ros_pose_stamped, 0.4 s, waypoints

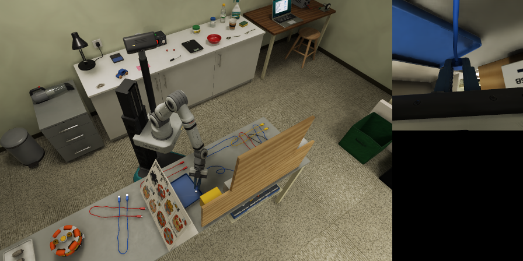R 455 -346 61, 11 -67 -73, 99 15 2, 14. Base. Camera 675 -973 1481, -21 59 -78, 95 33 -1
pose: {position: {x: 0.4551, y: -0.3456, z: 0.0611}, orientation: {x: 0.610, y: 0.703, z: -0.232, w: 0.283}}
gripper: {position: 0.0137}
base: {forward: 0.0000, left: 0.0000, turn_left: 0.000}

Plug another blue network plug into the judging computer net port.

pose: {position: {x: 0.5694, y: -0.3091, z: 0.0810}, orientation: {x: 0.435, y: 0.812, z: -0.168, w: 0.352}}
gripper: {position: 0.0000}
base: {forward: 0.0003, left: 0.0000, turn_left: -0.001}
